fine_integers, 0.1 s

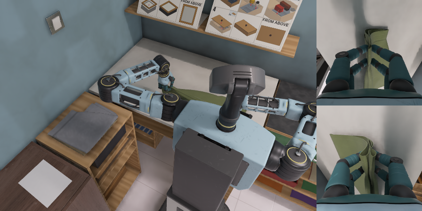R 381 28 83, 36 -1 -93, -93 2 -36, 0, tips 19 -9 129, 19 8 128, -19 9 129, -19 -8 129. L 370 423 119, 30 -1 -96, 95 -2 30, 2, tips 19 10 129, 19 -8 129, -19 -8 129, -19 9 129. Base. Camera -476 -71 1072, 55 36 -75, 54 -84 -2
38067,2769,8285,-20045,20432,-3840,8,1876,-859,12894,1857,769,12814,-1857,890,12852,-1857,-833,12893,37011,42333,11881,20795,20358,3071,188,1857,978,12932,1857,-830,12854,-1857,-793,12885,-1857,877,12895,0,0,0

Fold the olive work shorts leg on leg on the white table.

37049,2740,7247,-19895,20288,-4039,0,1874,802,12061,1857,-1567,11387,-1857,-1654,11335,-1857,1817,11248,35233,42510,10293,20873,20422,3039,0,1844,-740,12008,1857,1630,11371,-1857,1737,11301,-1857,-1676,11332,1,0,0
